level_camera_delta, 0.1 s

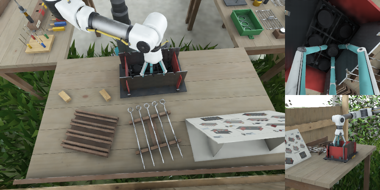R 26 632 423, 0 100 -3, 10 -3 -99, 44, tips 0 -27 199, 25 15 199, -24 16 199. Base. Camera 697, -4 89 45, 100 4 0

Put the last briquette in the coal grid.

R500500500500501500485t500503499i496497499m505497499 B500500500
